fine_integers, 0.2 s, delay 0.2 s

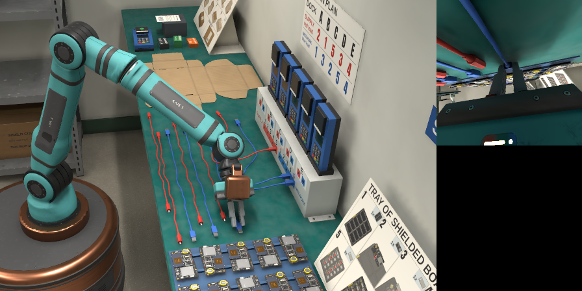R 638 -540 17, -1 -74 -67, 100 -1 0, 14. Base. Camera 305 -1656 1098, 19 80 -57, 98 -21 3
63824,-53977,1743,17339,17225,-7750,1377,0,0,0

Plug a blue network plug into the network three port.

65363,-51804,4855,14925,18757,-6684,0,-4,7,1
